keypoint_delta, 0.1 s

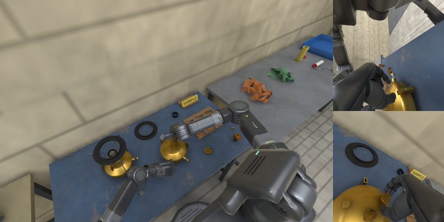R 7 838 541, 1 100 0, -26 0 96, 32, tips 15 23 124, 24 71 125, 6 68 125, -10 43 56, -22 42 51. L -29 844 360, 21 70 68, -97 6 24, 14, tips 15 -27 124, 15 -67 125, 6 -44 75, -10 -41 66, -21 -39 60. Base. Camera 939, -4 74 67, 100 5 0

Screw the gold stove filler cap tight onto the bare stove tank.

R501500501522501508475501492t500499500i500500500m500503500r500499502l500499502 L500500500496500501505500499t500500500i500500500m500500500l500500500 B500500500
